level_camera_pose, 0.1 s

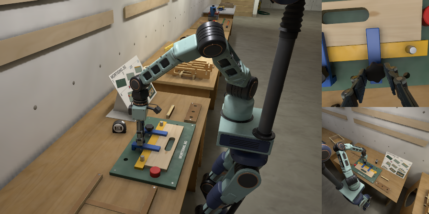R -80 688 988, -1 100 0, -8 0 -100, 40. Base. Camera 1615, 1 47 88, 100 -2 0
R480672497499600500492500400040 B500500500

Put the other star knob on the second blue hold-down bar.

R480672497499600500492500400053
